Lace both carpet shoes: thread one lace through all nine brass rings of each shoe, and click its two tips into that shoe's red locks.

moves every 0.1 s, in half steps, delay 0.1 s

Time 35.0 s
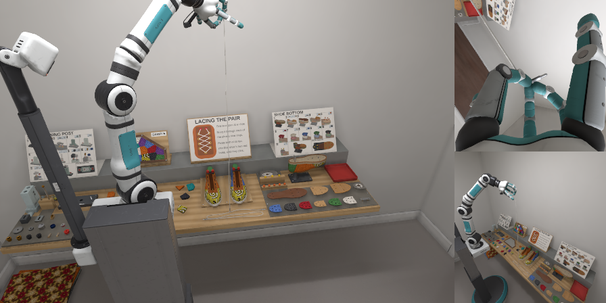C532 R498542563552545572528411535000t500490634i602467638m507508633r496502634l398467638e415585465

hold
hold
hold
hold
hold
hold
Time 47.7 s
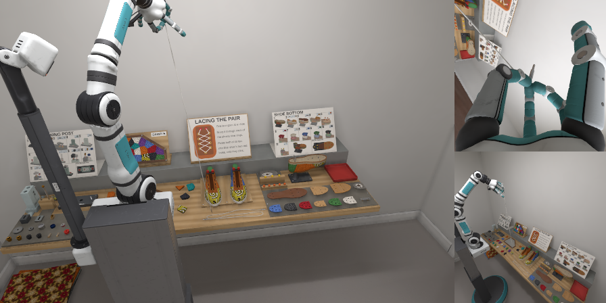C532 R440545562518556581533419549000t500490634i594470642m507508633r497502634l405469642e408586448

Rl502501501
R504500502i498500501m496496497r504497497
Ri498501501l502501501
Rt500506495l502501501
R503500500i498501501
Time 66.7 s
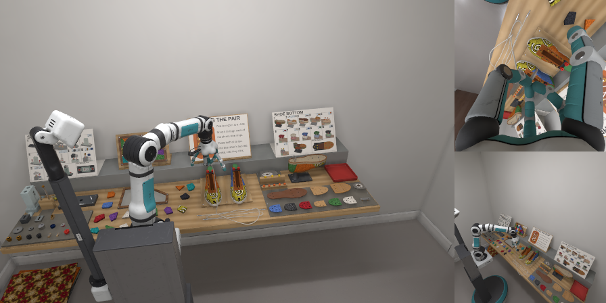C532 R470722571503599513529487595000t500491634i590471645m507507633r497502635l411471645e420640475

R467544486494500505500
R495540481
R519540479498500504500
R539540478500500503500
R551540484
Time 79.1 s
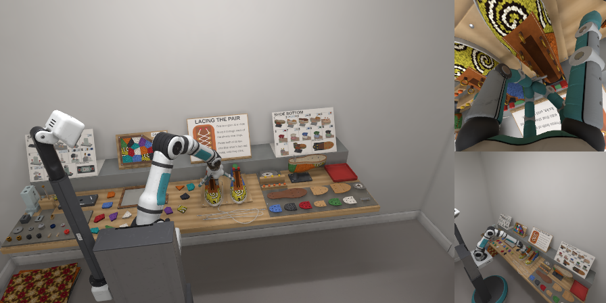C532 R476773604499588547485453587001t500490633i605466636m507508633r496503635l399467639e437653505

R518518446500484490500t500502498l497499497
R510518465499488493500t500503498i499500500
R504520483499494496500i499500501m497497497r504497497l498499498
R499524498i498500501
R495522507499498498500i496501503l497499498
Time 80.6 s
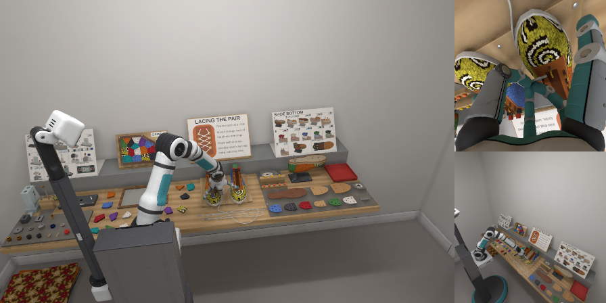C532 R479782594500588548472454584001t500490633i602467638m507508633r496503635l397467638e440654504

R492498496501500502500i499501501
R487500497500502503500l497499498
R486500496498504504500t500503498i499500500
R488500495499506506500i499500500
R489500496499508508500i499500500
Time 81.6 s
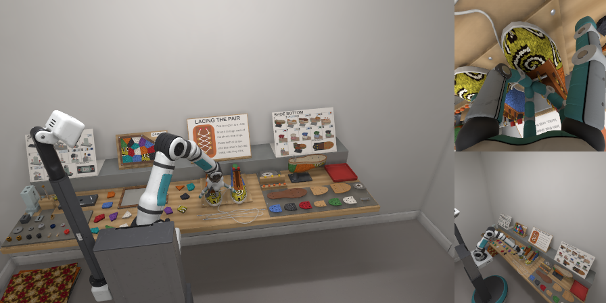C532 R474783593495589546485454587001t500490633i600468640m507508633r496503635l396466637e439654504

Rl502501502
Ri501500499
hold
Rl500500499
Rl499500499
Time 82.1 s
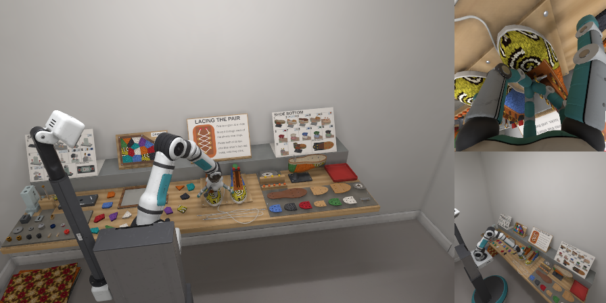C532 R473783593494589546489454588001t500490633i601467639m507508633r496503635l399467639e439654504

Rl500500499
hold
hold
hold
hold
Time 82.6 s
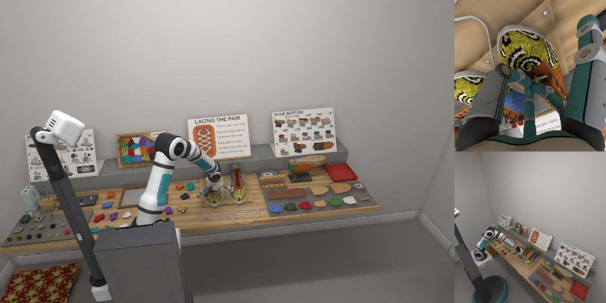C532 R473783593494589546489454588001t500490633i601467638m507508633r496503635l399467638e439654504

hold
Rl499500500
Rt500501499i503499498m498499498r501501498l497499499
Rt500498499i508497494m500502499r498505498l494498496
Rt500496500i510497492m501503500r496508498l491497492
Rt500495501i509497493m502503500r497508499l492497493
Rt500497501l494498495
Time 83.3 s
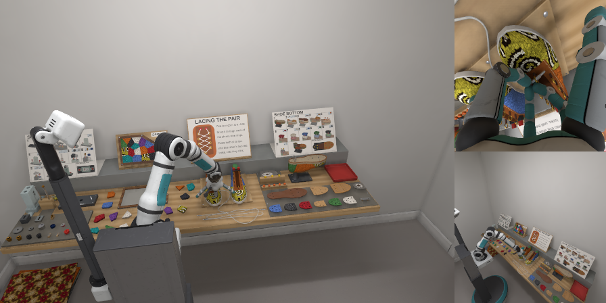C532 R473783593494589546489454588008t500487632i609465632m508510633r493508633l392465633e439654504

Rt500499500
hold
R500496497
R500486497499500498500
R497476497499500496500
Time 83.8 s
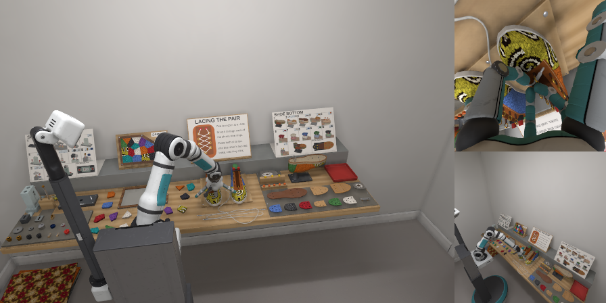C532 R473782593494589546489454588013t500486633i613463629m509512633r492512633l387463629e439653504

R494474499497500487500
R492478496493502479500
R490482498492502478500
R490486498492500478500
R492488499494500477500
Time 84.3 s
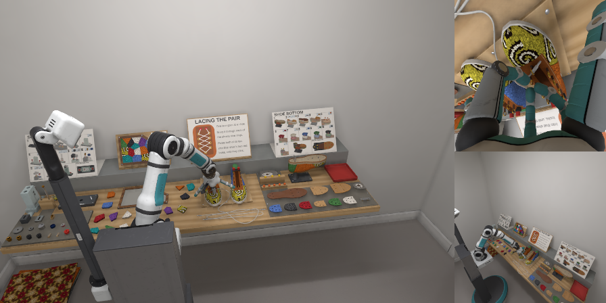C532 R471777593507591541483460590013t500486633i613463629m509512633r492512633l387463629e433650501

R493490498495502478500
R493492498496502480500
R493494498496500480500
R493496498496500480500
R493498498497502481500
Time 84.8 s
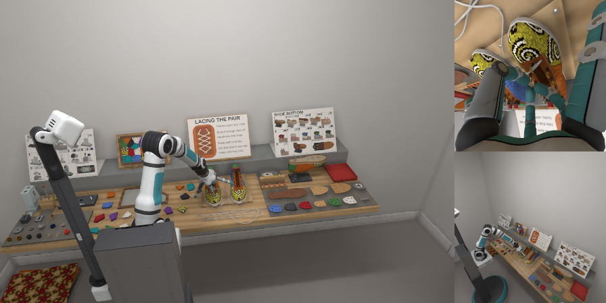C532 R470775593527589537476469592013t500486633i613463629m509512633r492512633l387463629e427649501

R493498495500502482500
R492500494500500482500
R491500495501500479500
R491502495501500476500
R486506493504500473500
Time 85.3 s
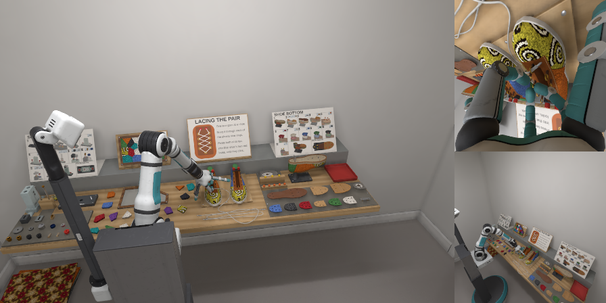C532 R468776592541584537471474592013t500486633i613463629m509512633r492512633l387463629e424649502

R484508493507500474500
R486508493506500479500
R491506495503500487500
hold
hold
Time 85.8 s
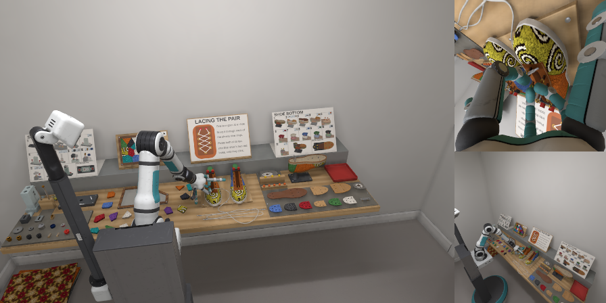C532 R465778591555574539467477591013t500486633i613463629m509512633r492512633l387463629e420650505

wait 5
R502498499
R504498499
hold
hold
hold
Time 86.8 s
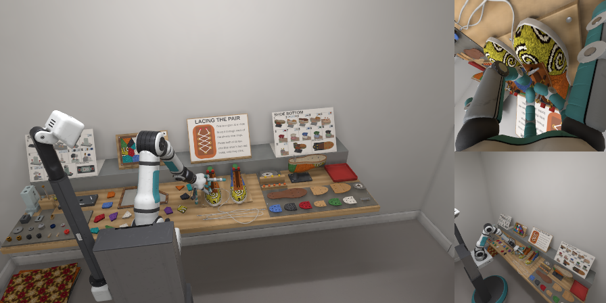C532 R465778591555574539467477591013t500486633i613463629m509512633r492512633l387463629e420650506

R502504499501498507500
R503510500500496516500
R506514501498496520500
R506516501497496521500
R507518502498496517500
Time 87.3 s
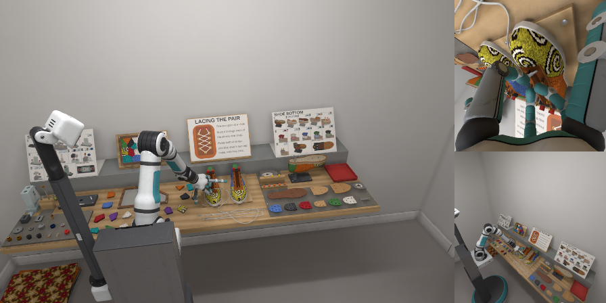C532 R466780591546580540467474591013t500486633i613463629m509512633r492512633l387463629e423650505

R508520504499498508500
R507518502
R506514501
hold
R502500499
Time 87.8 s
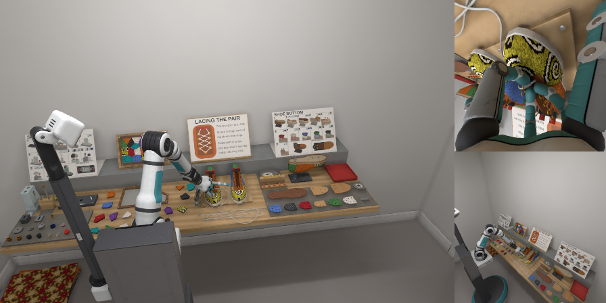C532 R467785592540583539468473591013t500486633i613463629m509512633r492512633l387463629e425652508

hold
Rt500502500m499499500r501498500
Rt500505500m497496500r502495500
Rt500505500r503495500
Rt500505500m497496500r503495500
Rt500505500m496496500r503495500
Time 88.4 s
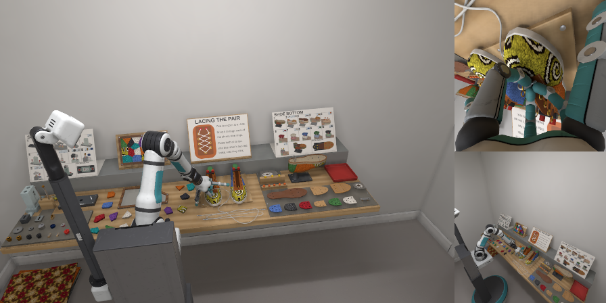C532 R467785592541582539468473591006t500490633i613463629m507509633r494509634l387463629e425652508

Rt500501499m498499498r501498498
Rt500502497i498501502m497498496r502497496l501500501
Rt500503496i496501504m497497496r502496496l504501503
Rt500504497i495502505l505502505
Ri495502504r503496497l505502505
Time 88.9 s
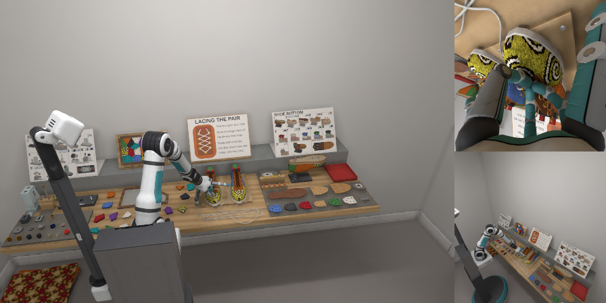C532 R467785592541583539468473591004t500491632i611464631m507508633r494508633l388464630e425652508

Rl506502505
Ri498501502l503501502
Ri500499500l501500501
R500498497i501499499l499500499
R494500492501494502500i499500500
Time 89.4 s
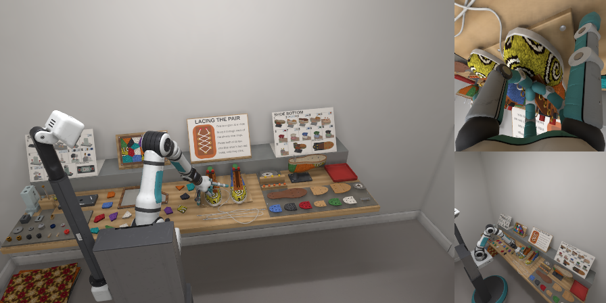C532 R467785592541582539468473591003t500492632i604466637m507508633r494508633l397467638e425652508

R485500489501490502500
R483494488500488500500i498501502l499499499
R484488490498490501500i495502504
R489474493498496504500i494502504m496497497l498499499
R493462498498504507500i498501502
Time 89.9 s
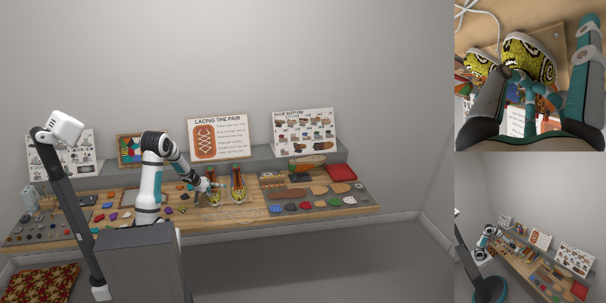C532 R463784590536583542461473588003t500492632i601467639m507507633r494508634l400467640e424650504

R493460501498510510500i499500501l499500499
R493466501497512513500i498500501
R493472501496510514500i500500499l502501501
R494472502496510514500l504501502
R494472502496512514500i499501501l505502503
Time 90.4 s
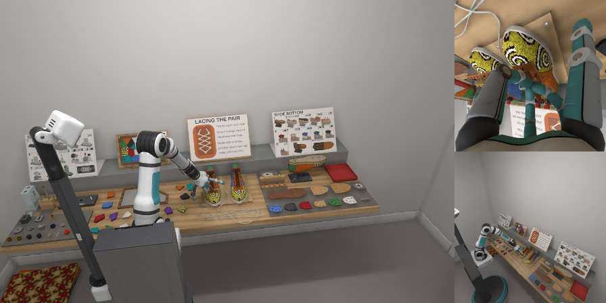C532 R461776591532587538470471591003t500492632i597468642m507507633r494508633l400467639e423647499

R490458503496518517500i494502503l505502503
R487430506497530521500i494502503l505502503
R484406506500540526500i497501501r503496496
R484394506508544522500t500504497i497501501r504495496l503501501
R489390506512546518500m496496496
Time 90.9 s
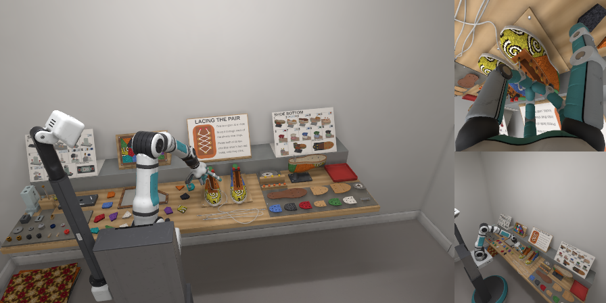C532 R458761592524593530496470595003t500492632i592470643m507507633r494508633l407470643e421644493

R492390506514548514500t500505497l503501501
R492390506514548514500i498501501r504495495
R492390506516548516500
R492388506517548514500
R492388506517548514500
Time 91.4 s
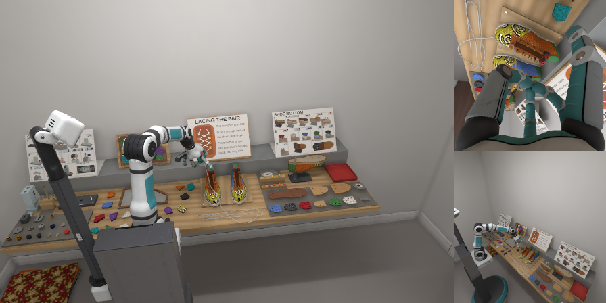C532 R455731594523592532542461582003t500492633i590471645m507507633r494508634l410471645e417641481

R489390506519548513500
R491390508520548512500
R492390506522548508500
R491390505526550507500
R491390505529550504500
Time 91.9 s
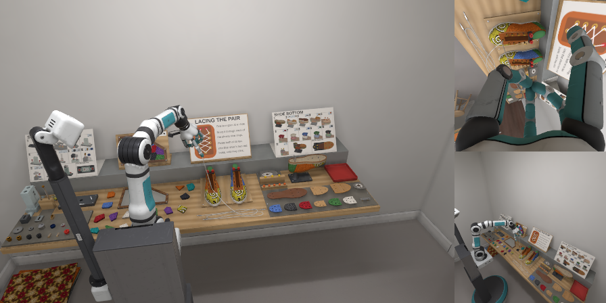C532 R452699597530588538578455543003t500492633i589471645m507507633r494508634l410471645e415639473

R489390506532550504500
R489390506535550505500
R489392506537550503500
R492394506537548503500
R492398506538546505500
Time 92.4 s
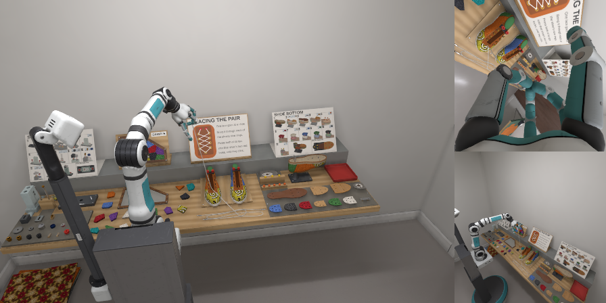C532 R450669599546576546588454488003t500492633i589471645m507507633r494508634l410471645e413639471

R494406505536542506500
R494422505531534506500
R495440504524526504500
R498456501517518502500
R500472500511510501500
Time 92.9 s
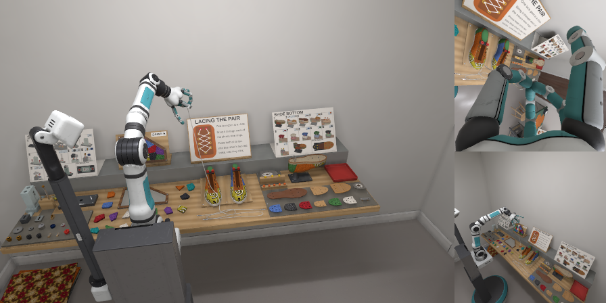C532 R448648601558565548580467449003t500492633i589471645m507507633r494508634l410471645e413640474

R502488499506504501500t500504497r503495496
Rt500503498m496497497r503496496
Ri501499500
Rl499500500
hold
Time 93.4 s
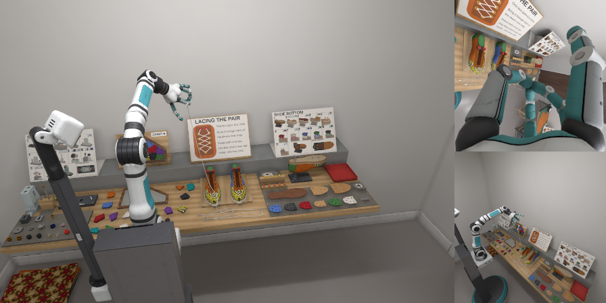C532 R448645601559564549578469446003t500492633i590471645m507508633r494508634l410471645e413640474

hold
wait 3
R503510500501502504500
R504526505502502512500
R505544509503504519500
R507558512503508526500
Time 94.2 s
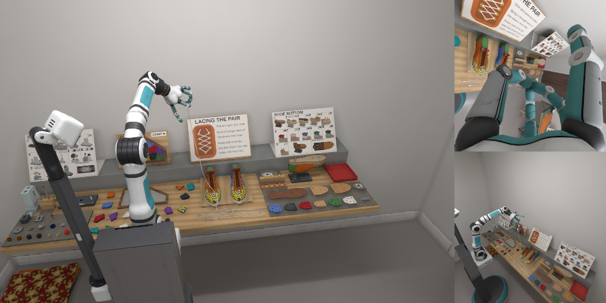C532 R448651602555568549579476444003t500492633i590470645m507508633r494508634l409471645e413640475

R508576516502510534500
R508590519502514540500
R511600522500516541500
R511604522499518543500t500504497r504495496l501500500
R511606522497522544500i499501500m496496496
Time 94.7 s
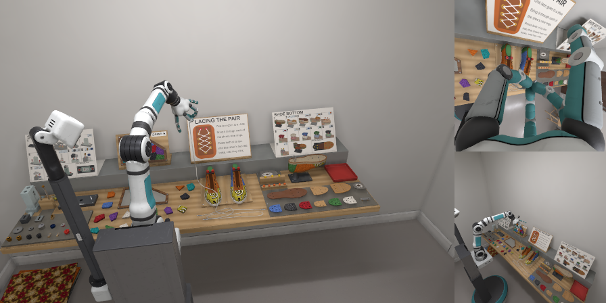C532 R449676608535583543574504433003t500492633i590470645m507508633r494508634l410471645e415641481

R511606522494524544500r504494495
R510604525492524540500
R510604525489524537500
R512604527488522533500
R511604529487522529500l501500500
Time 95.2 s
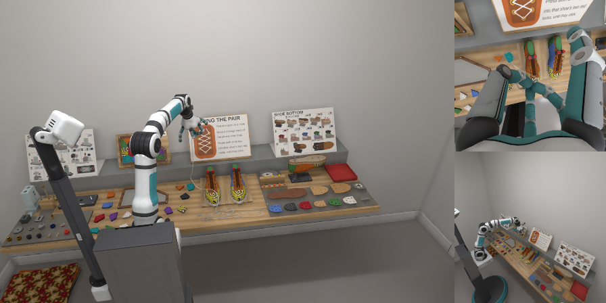C532 R451702614513594532555520419003t500492633i589471645m507507633r494508634l410471645e420644493

R513604531487518521500r504495495
R511604532487516516500t500503498m496497497r503496496
R512602534487514513500l499500500
R512600537486514511500
R514602535485514510500i501499500m497497497
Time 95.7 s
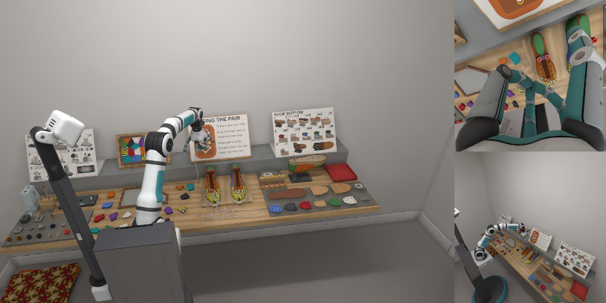C532 R454731623500598518537517409003t500492633i589471645m507508633r494508634l411471645e426655512

R512602537485514510500l499500500
R512600534486514509500
R514596533488514507500
R517586530492510506500
R522572526495506504500
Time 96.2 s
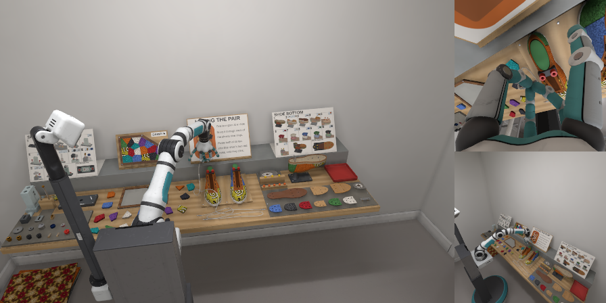C532 R458760634492600505523506403003t500492633i590470645m507507633r494508634l409471645e434679534

R524556519
R523546512
R524536506
R523530502
R518520500
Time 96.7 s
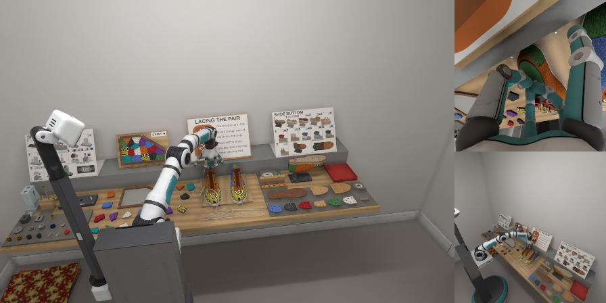C532 R464772637492600504522506403003t500492633i590470645m507507633r494508634l409471645e437690539

R514512499t500502498m497498497r502497497
Rt500501499m499499499r501499499
Rt500499500m500501500r500501500
Rr500501500
R499498498t500499500m501501500r499501500
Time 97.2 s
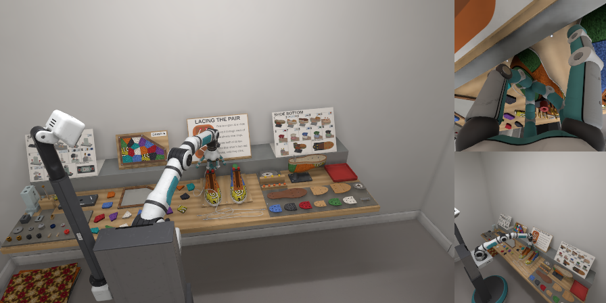C532 R466775637492600504522506403005t500491633i590470645m507508633r493509634l409471645e439692540

Rt500499500m501501500r499501500
Rt500497500m502503500r498503500
R500498497t500495500i508497495r498503500l492497495
Ri511497494r498503500l489496494
hold
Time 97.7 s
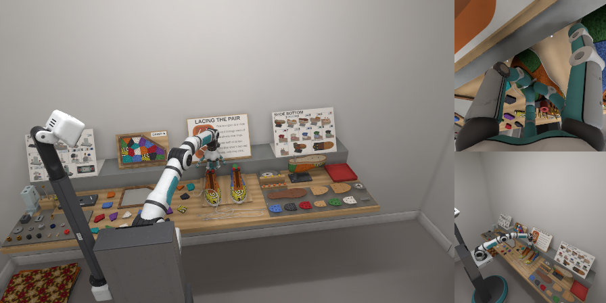C532 R466775638492600504522506403012t500486633i596468641m509511633r491511633l403469641e439692540

R499496498r499502500
R500488497
R500478497i503499497l497499497
R496478495497506497500i507497494m499500499r501499500l494498495
R491486495495514494500i509497493l492497493
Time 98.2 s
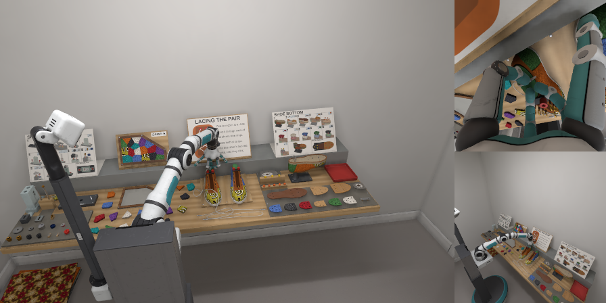C532 R466772637493600504521505402014t500485633i604466637m509511633r491513633l396466637e439692540

R481494495494524489500i508497494l492497494
R478496495494530487500i505499496l494498495
R479496494495528488500
R485498494495520491500i501500499
R492500496498510494500
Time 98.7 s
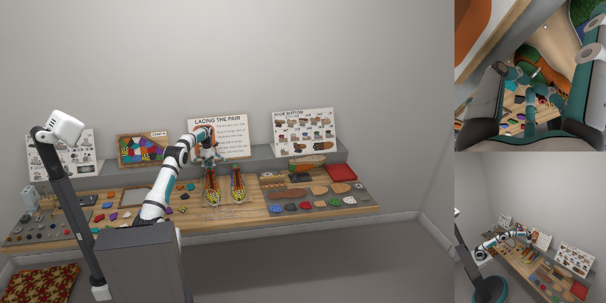C532 R462771637502600500500500400013t500485633i612464630m509511633r491512633l387463629e435689540

Ri501499499
Ri502499498
hold
hold
R504506499500496500500
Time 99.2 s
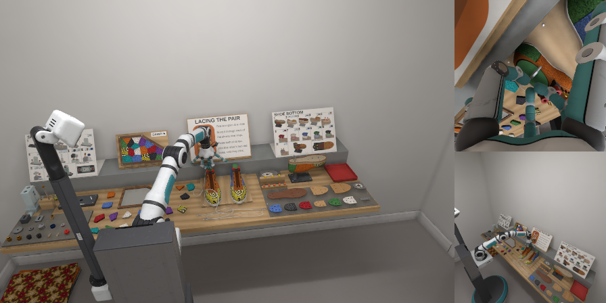C532 R462771637504600499497499400013t500485633i613463629m509511633r491512633l387463629e433689540

R506516501498492501500
R504520499
R502516499
R500506497503498500500
hold
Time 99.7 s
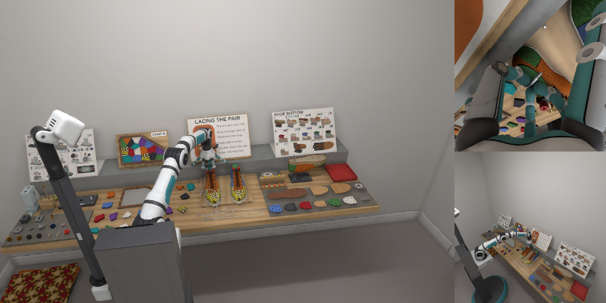C532 R463775637503600499501499400013t500485633i613463629m508511632r491512633l387463629e434692541

R499502496500500500500m500501501
R499500498r500501500
Rt500504500m498499501r502497500
Rt500505500m497497501r503496500
Rt500505500r503496500
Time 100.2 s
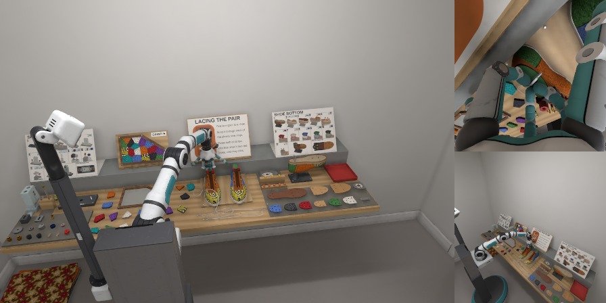C532 R463775637503600499501499400010t500487633i613463629m508510632r492510633l387463629e434692541

Rt500505500m497497501r503496500
Rt500500499m497497500r504496500
Rm499501500r505495501
Rr505494500
Rr505494500
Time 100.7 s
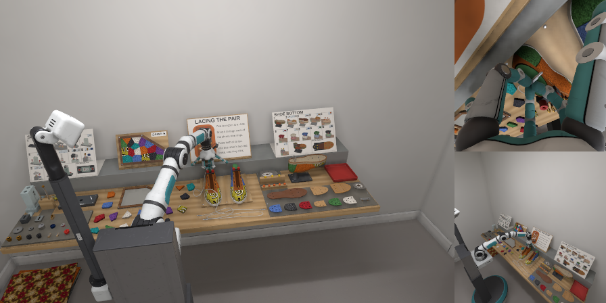C532 R462775637503600499501499400003t500489632i613463629m508508634r496504634l387463629e434692541

Rr505496499
Rt500502499i499500501m497498498r502499498
Rt500504497i497501503m496496496r503498496l503501502
Rt500505497i493502506l506502506
R500498497i492503507l506502505
